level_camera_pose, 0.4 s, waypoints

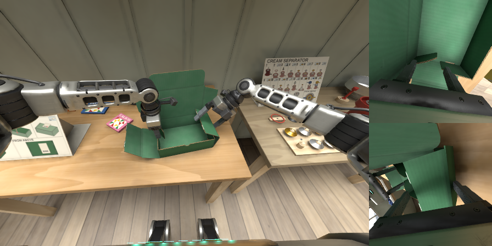R 96 412 370, -65 75 -14, 73 66 15, 110. L -120 427 346, -1 100 9, 18 9 -98, 68. Base. Head -2 48. Camera 510, 0 75 66, 100 0 0
R524603342435575486573566515110 L470607337499600509518509402068 B500500500 E500500

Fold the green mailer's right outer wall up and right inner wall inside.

R526606343437577487575564516078 L470610335499600506518506402070
